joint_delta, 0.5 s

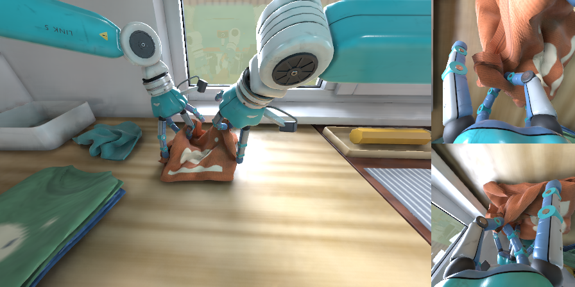R joints 64 32 -72 110 31 -75 -19, 486 -27 93, 58 24 -78, -37 93 1, 0, tips 0 -7 121, 85 0 118, 0 7 120, -75 0 122. L joints 75 36 -81 79 -91 59 -68, 520 82 46, 5 -29 -96, -57 -80 22, 5, tips 0 11 121, 77 0 122, 0 -8 119, -76 0 122. Torso joints 399. Base. Head 0 35. Camera 165 0 268, 82 0 -58, 0 -100 0

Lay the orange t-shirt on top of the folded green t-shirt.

R499499501468499524487501t500516489i500500500m500480486r500500500 L497489503473516508479495t500484489i500500500m500521485r500500500 B500500500 E500501
